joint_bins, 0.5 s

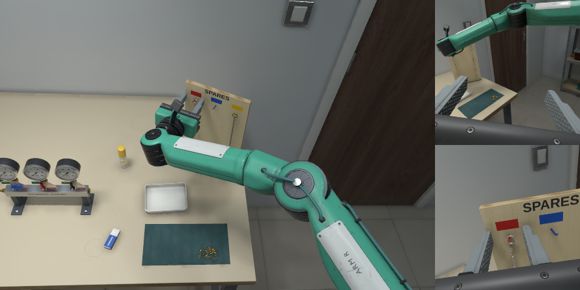R joints 95 35 -125 45 -151 81 108, 810 -657 314, 21 -97 -9, -98 -21 0, 42. L joints 40 19 -21 100 -70 77 -63, 560 24 351, -18 -98 -7, -95 19 -24, 110. Torso joints 720. Camera 371 -8 1034, 31 -58 -75, -83 -55 9

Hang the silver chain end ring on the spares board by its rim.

140 129 123 163 132 155 137 255 128 128 128 128 128 128 128 255 128
